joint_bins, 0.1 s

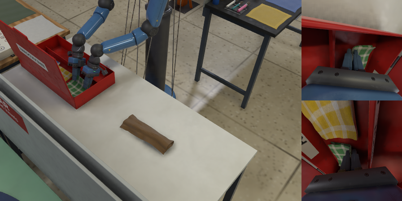R joints -17 6 77 9 -52 -80, 554 -41 31, 46 27 -85, -88 0 -48, 7. L joints -23 8 76 -13 -59 -63, 554 58 33, 47 0 -88, 88 0 47, 8. Torso joints 827. Base. Camera 1296 1206 1305, -52 -46 -72, -68 73 3

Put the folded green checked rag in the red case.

128 129 129 128 126 128 11 128 128 128 128 128 128 0 128 128 128 128
